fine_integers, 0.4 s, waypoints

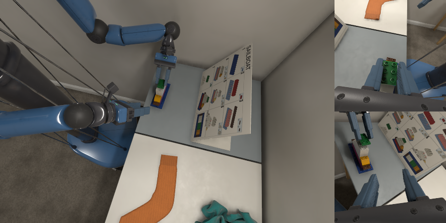R 344 -148 951, 77 31 -56, 61 -61 51, 50. L 436 10 887, -26 -75 -60, -95 33 0, 31. Base. Camera 387 -413 1512, 9 40 -91, 99 -11 5
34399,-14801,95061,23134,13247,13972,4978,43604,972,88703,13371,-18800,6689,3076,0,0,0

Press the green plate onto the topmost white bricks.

34391,-14795,95063,23133,13249,13978,4978,43079,675,88100,12612,-19173,6328,0,-8,-2,-1
